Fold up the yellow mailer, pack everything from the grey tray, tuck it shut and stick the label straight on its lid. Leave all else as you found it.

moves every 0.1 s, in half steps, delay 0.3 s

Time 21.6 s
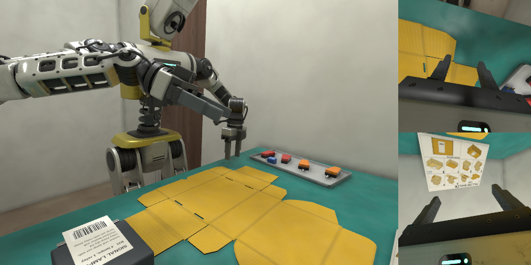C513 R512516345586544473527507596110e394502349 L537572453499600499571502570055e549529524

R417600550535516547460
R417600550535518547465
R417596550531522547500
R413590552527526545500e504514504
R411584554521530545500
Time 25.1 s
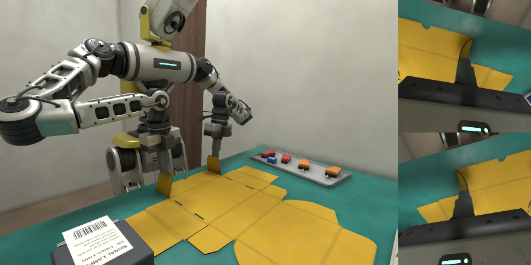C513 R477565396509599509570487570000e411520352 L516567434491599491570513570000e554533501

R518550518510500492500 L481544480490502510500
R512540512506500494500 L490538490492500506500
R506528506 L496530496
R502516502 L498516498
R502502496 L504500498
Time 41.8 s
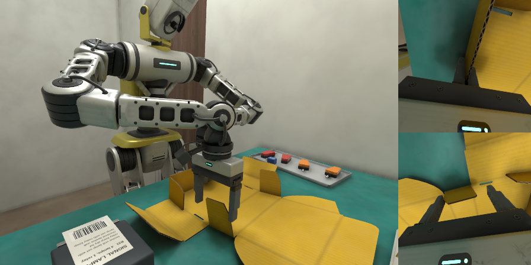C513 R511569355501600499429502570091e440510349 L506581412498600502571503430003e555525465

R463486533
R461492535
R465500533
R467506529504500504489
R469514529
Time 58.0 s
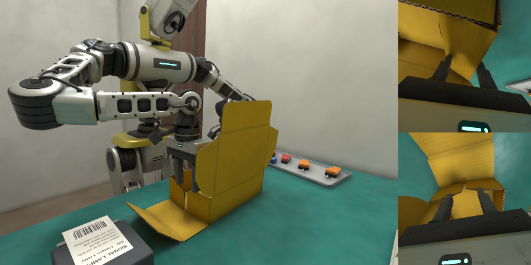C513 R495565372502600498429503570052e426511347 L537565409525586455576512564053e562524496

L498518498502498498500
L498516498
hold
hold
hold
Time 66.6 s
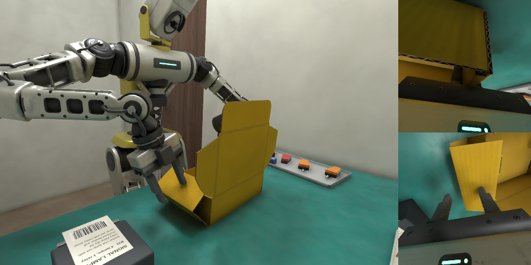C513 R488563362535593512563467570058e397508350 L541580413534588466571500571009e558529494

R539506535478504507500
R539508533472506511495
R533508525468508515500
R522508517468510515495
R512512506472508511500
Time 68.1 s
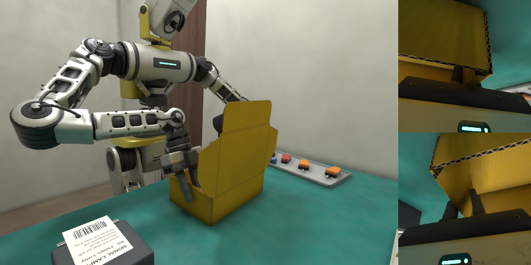C513 R500574371531590469571500570025e419522353 L541580413534588467571499571009e558528494

R492526496500500500494
R494526498502500502495
R494528498
hold
hold
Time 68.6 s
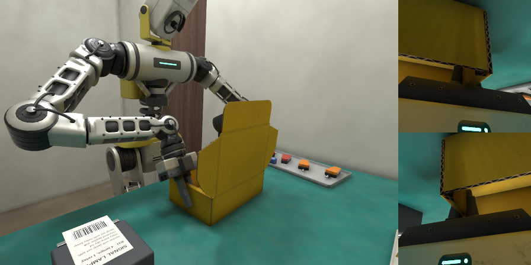C513 R498577370536586464571499571009e415523354 L541580413534588467571500571009e558529494

hold
hold
R494528498504500502508
hold
R494524498504500502508
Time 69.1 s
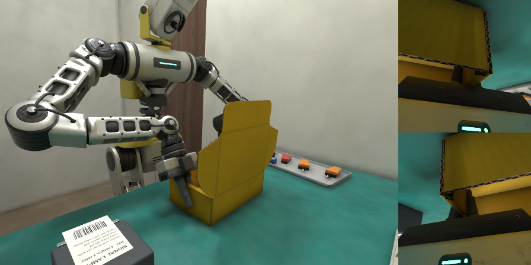C513 R498577370536586464571500571009e415524354 L541580413534588467571500571009e558529494

hold
R494524496
R494534496
R494542496
R496546496
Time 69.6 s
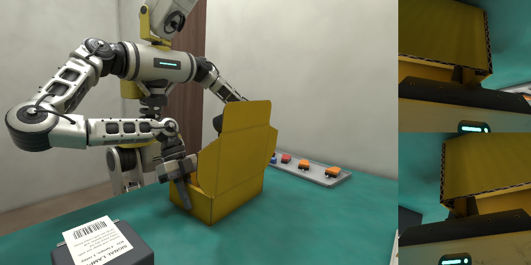C513 R498578370536586465571499571010e415524355 L541580413534588467571500571009e558529494

R496542496
hold
hold
hold
hold
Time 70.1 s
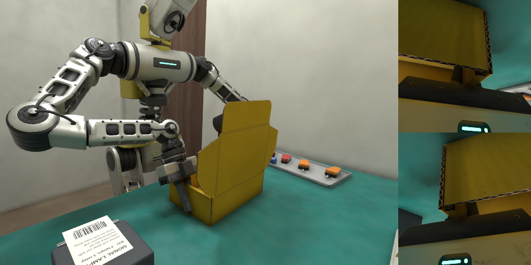C513 R498580370534588466571499571010e415524355 L541580413534588467571500571009e558528494

hold
R502502498500500500500 L502502498500500500500
hold
hold
hold
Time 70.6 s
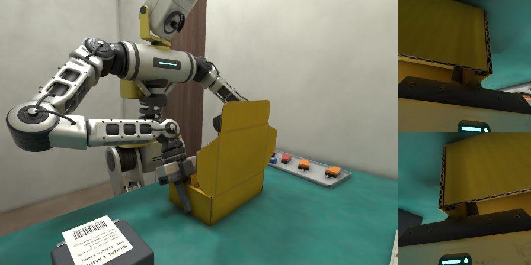C513 R498580370534588467571499571010e416524355 L541580413534588467571500571009e558529494

hold
R500500500500500500500 L500500500
hold
hold
hold
R500500498500500500521 L500500498500500500521
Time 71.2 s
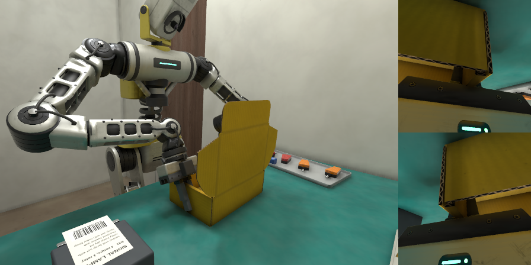C513 R498579370533588467571500571010e416524355 L542580413534588467571500571009e558528494

hold
L500502500
hold
R500496498498500498500 L500492500498500498500
R498480496496502494500 L500458498496502496500
R496462498 L500420496
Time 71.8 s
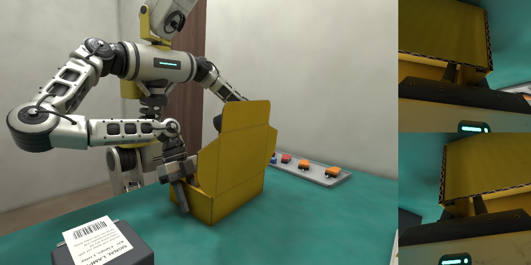C513 R498579370534588467571500571031e416524355 L542579413533588467571500571030e558528494

R496450498 L502392502498500498500
R500446500 L512390518
R500442500 L539416549e531448543
R492444492502498506500 L564448574500498500500e531434593
R467446469507498520500 L586478582500490502500
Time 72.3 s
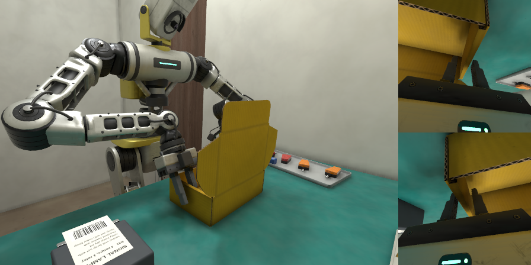C513 R497572369536587465571499570031e415522354 L541564413534587464571500570030e561525493

R443450448511500530500 L600496571500480506500
R430460436517502532500e453438477 L614502555498464514500
R426472432523504527500e442440486 L621502541494448518510
R426480430527506521500e432444494 L625502529495442520500
R424482432529506519500e436454502 L625502521497442520500
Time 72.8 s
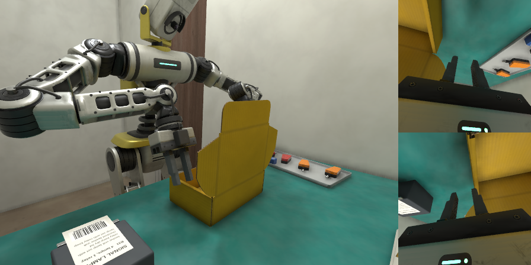C513 R491557364525592470570504571031e413514349 L559552429535587467566502575030e566509514

R424480434531504519500 L626500515494442518500
R434482444530500517500 L624504511494442518509
R463490467518500508500 L624506509495442520500
L622510509495442520509
R500502500500500502500 L618516509496446518500
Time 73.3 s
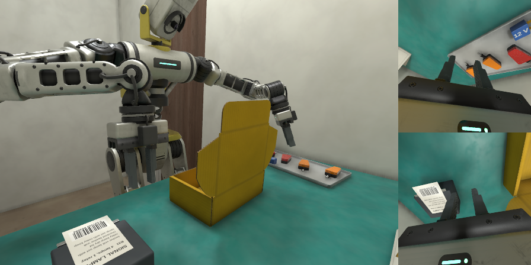C513 R471551346504600493572502569031e396500348 L593552436532593480519514597040e567503519

L608524507496448516500
L586540504496452514500
L564556502498458512500
L550558503498464510500
L528536501498480506500
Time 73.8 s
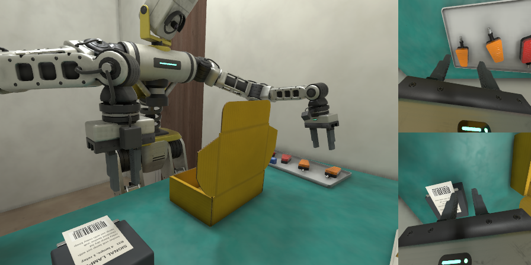C513 R466550342500600501572499569031e394498348 L625555439521597490466517592058e570506502

L510512500500494500500
hold
hold
hold
hold
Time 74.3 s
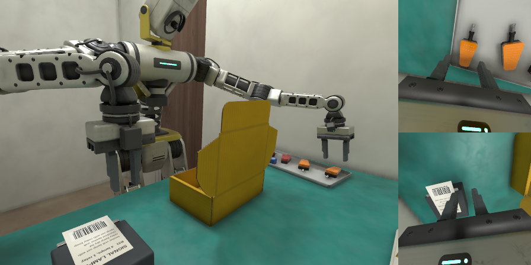C513 R466550341500600501572499569031e394498348 L636566439515599493442515580058e570507487

L498500500
L498498498
hold
hold
L500500500
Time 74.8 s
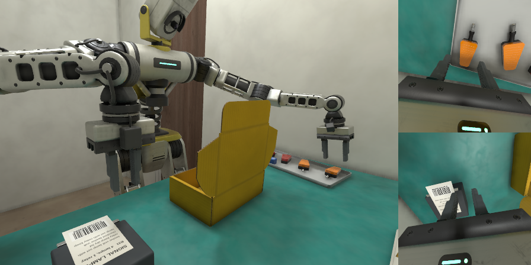C513 R466550342500600501572499569031e394498348 L635566439516599493442515580058e570507488

hold
L502522500500498500500
L506558500500494500500
R500500500 L504570498500494500500
L502552500
L500526500
hold
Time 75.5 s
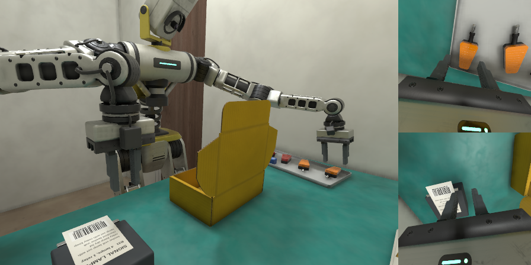C513 R466550342500600501572499569031e394498348 L636571439516599494441515579058e570509485

hold
L502500500500500500464
hold
hold
hold
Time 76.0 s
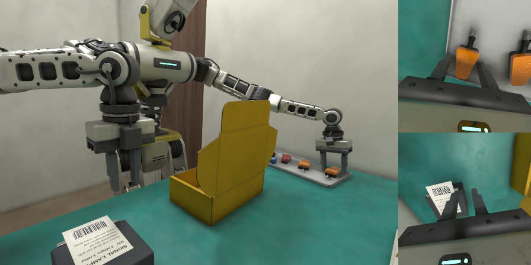C513 R466550342500600501572499569031e394498348 L636578439516599494440515578058e568511482

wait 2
L492448500e511486538
L482400498500502500500
L456390499502518500500
L428410498504534500500
L402438497504542502500
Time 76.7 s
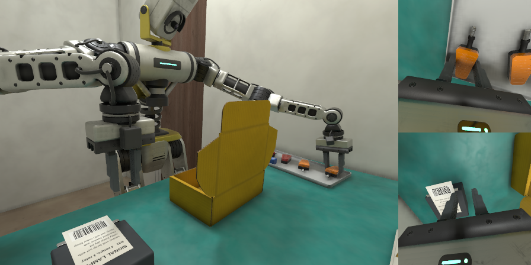C513 R466550341500600501572499569031e394498348 L636575439516599494440515578038e569510484

L384462497506546502500
L374480495506548502500
L370490495506546502500e491494550
L370496495506546502500e493494536
L370500493506548502500e495498520
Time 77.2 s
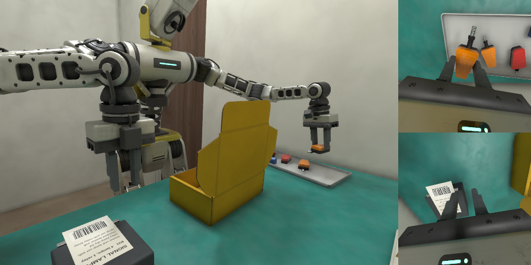C513 R466550342500600501572499569031e394498348 L616554438515599492465513593038e570507504

L372500485506548502500
L373502475506546502500
L375502465506546502500
L379500457506548502500
L385498447506548500500
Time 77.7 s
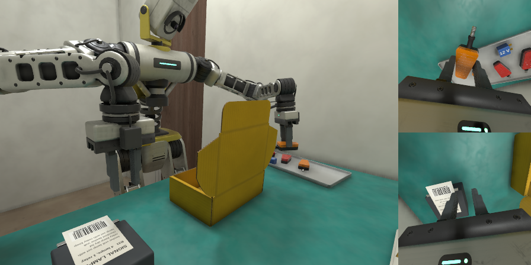C513 R466550342500600501572499569031e394498348 L582552436512599491507508599038e568506512

L390500437506546500500
L398500425506546502500e497510390
L404500417504546502500e495492382
L412500410502536500500e489478378
L417502406502522500500e475484381
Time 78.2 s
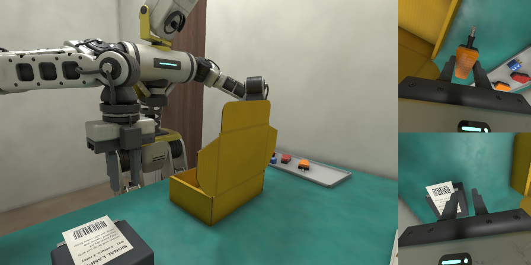C513 R466550342500600501572499569031e394498348 L550553424509599493548502588038e568514494

L421506404500510500500e457496385
L421514404
L428534410
L436556420
L459586447
